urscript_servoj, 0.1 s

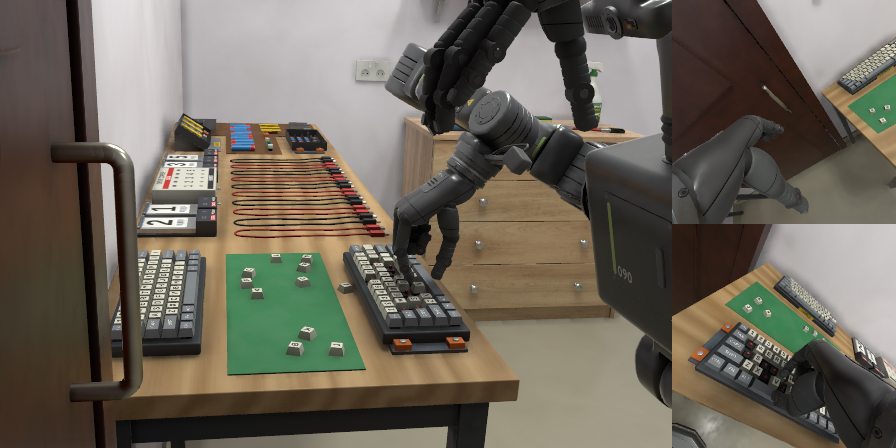R joints 133 33 -93 135 82 -90 104, 402 -74 55, -3 0 -100, 100 -3 -3, 12, tips 15 28 124, 15 66 126, 6 44 74, -10 40 66, -21 39 60. L joints 153 55 -83 92 97 -106 39, 462 299 319, 0 0 -100, -100 0 0, 96, tips 15 12 123, 21 -106 124, 4 -106 125, -13 -107 122, -28 -104 102. Torso joints 127. Base. Camera 678 793 387, -17 -94 -29, -99 16 4
servoj([2.3299, 0.5789, -1.6244, 2.3566, 1.4255, -1.5769, 1.8089]) # right
rq_move(223) # right
set_thumb([0.015, 0.028, 0.124]) # right
set_index([0.015, 0.066, 0.126]) # right
set_middle([0.006, 0.044, 0.074]) # right
set_ring([-0.010, 0.040, 0.066]) # right
set_little([-0.021, 0.039, 0.060]) # right
servoj([2.6670, 0.9563, -1.4414, 1.6075, 1.6981, -1.8536, 0.6771]) # left
rq_move(0) # left
set_thumb([0.015, 0.012, 0.123]) # left
set_index([0.021, -0.106, 0.124]) # left
set_middle([0.004, -0.106, 0.125]) # left
set_ring([-0.013, -0.107, 0.122]) # left
set_little([-0.028, -0.104, 0.102]) # left
set_torso([0.127])
set_base([0.000, 0.000, 0.0000])

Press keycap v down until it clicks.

servoj([2.3298, 0.5883, -1.6043, 2.3453, 1.4970, -1.5736, 1.7883]) # right
rq_move(224) # right
set_middle([0.006, 0.044, 0.075]) # right
set_ring([-0.010, 0.040, 0.065]) # right
set_base([0.000, 0.000, -0.0001])
